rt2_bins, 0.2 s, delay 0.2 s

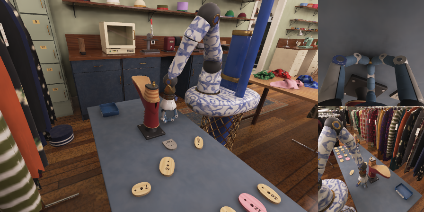R 385 39 765, 1 0 -100, 0 100 0, 8, tips 0 -13 133, 9 5 133, -11 6 133. Base. Camera 803 688 1257, -43 -78 -46, -88 47 4

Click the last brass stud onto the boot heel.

0 128 128 143 128 128 128 255 128 128 128 128 128 128 129 127 127 128 128 128
